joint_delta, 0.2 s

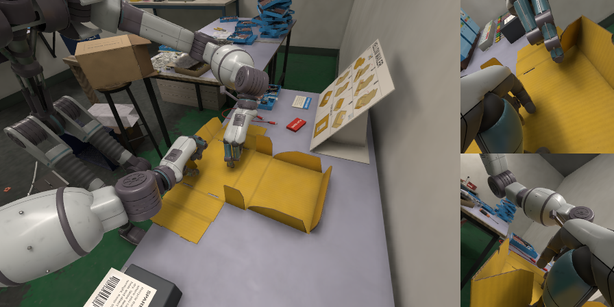R joints 72 54 -70 110 135 -29 -83, 596 -17 62, 11 62 -77, 7 77 63, 46, tips 21 10 154, 22 100 155, 8 54 91. L joints 79 40 -61 96 87 -66 -46, 689 66 17, 1 -2 -100, -3 100 -2, 39, tips 21 -17 146, 21 -100 149, 9 -54 93. Torso joints 429. Base. Camera 878 -413 533, -29 66 -70, 93 36 -5

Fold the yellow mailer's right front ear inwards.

R500497502495502498498468t501516497i502489497m500500500 L494495494487499500488497t499500500i501505500m500500500 T499 B500500500
